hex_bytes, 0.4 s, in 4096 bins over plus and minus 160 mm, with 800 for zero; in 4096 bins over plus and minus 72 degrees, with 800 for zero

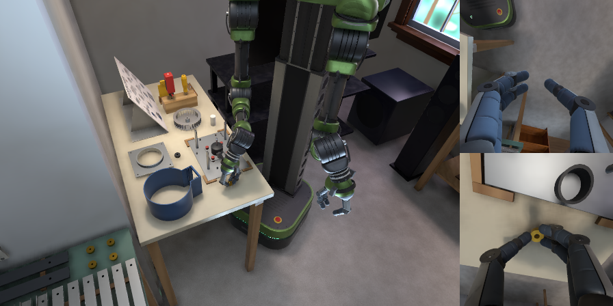R 6 1049 856, 0 100 0, 72 0 70, 11, tips 0 -16 145, 12 12 146, -12 13 146. L 339 838 577, 0 100 0, 65 0 -76, 25, tips 0 22 146, 12 -20 147, -12 -20 147. Base. Camera 1867, 0 71 70, 100 -1 0

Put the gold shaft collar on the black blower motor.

7BC79C4A7800800800FF6800800800800800800800800800800800800800800800CD1800800800800800800800800800800800800
